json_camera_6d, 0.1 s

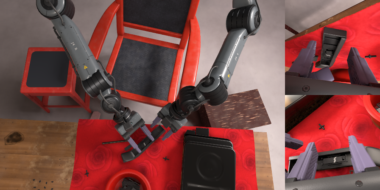R 6 182 792, 55 77 33, -74 63 -23, 55. L 68 141 832, -43 62 66, 67 71 -23, 56. Base. Camera 871, 1 -31 -95
{"right": {"position": [0.006, 0.182, 0.792], "rotation": [0.380, 0.120, -0.917, -0.744, 0.628, -0.226], "gripper": 0.055}, "left": {"position": [0.068, 0.141, 0.832], "rotation": [0.611, -0.343, 0.713, 0.667, 0.709, -0.229], "gripper": 0.056}, "base": [0.000, 0.000, 0.000]}

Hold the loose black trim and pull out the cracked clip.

{"right": {"position": [0.007, 0.184, 0.801], "rotation": [0.379, 0.119, -0.918, -0.745, 0.628, -0.226], "gripper": 0.054}, "left": {"position": [0.067, 0.145, 0.841], "rotation": [0.610, -0.342, 0.715, 0.667, 0.708, -0.230], "gripper": 0.056}, "base": [0.000, 0.000, 0.000]}
